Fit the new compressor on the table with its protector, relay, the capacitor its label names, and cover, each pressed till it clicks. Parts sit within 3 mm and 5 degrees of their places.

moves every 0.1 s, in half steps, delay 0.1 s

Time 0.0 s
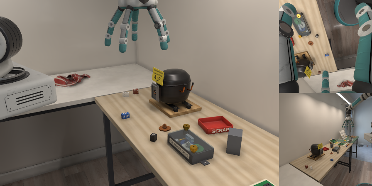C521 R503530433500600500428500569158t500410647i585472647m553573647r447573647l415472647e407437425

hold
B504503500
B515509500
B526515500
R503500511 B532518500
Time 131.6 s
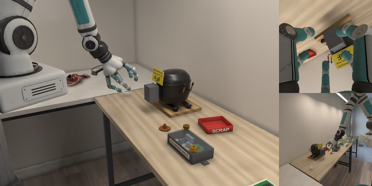C521 R485593533552581526573442536077t500454647i545485647m527538647r473538647l455486647e432449480

done
